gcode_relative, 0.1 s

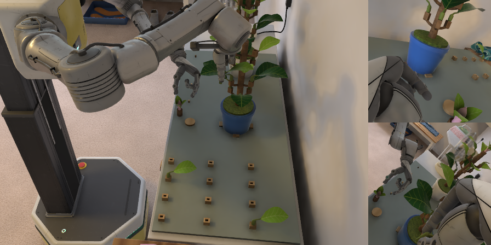R 591 -219 355, 4 0 -100, 2 100 0, 0, tips 16 38 134, 18 60 136, 7 48 68, -12 46 60. L 477 51 74, -23 -78 -58, -96 28 0, 32, tips 13 -17 134, 17 -85 136, 6 -47 80, -11 -43 71. Base. Camera 509 -1104 998, -2 73 -68, 100 2 -1

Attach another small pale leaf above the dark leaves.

T1 G91 G1 X17.2 Y21.5 Z12.5 A-0.1 B-0.5 C-1.7 S0.0
T2 G91 G1 X0.0 Y0.0 Z0.0 A0.0 B0.0 C0.0 S32.4
